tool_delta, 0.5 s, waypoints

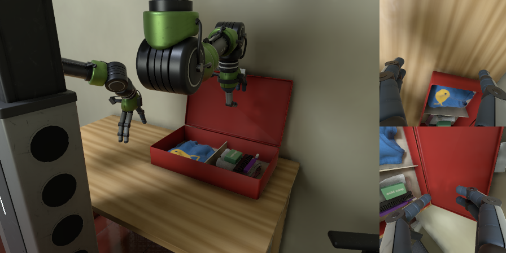R 172 256 896, 37 70 62, 36 -72 60, 48, tips 0 -32 144, 12 33 146, -12 33 146. L -202 405 926, 4 100 6, 32 -7 94, 126, tips 0 80 143, 12 -79 143, -12 -80 143. Base. Camera 527, 1 39 92, 100 -2 0

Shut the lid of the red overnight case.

R528558490489500500493t500502501i500495500m500497500 L500500500501500501499t500500500i500499500m500500500 B500500500
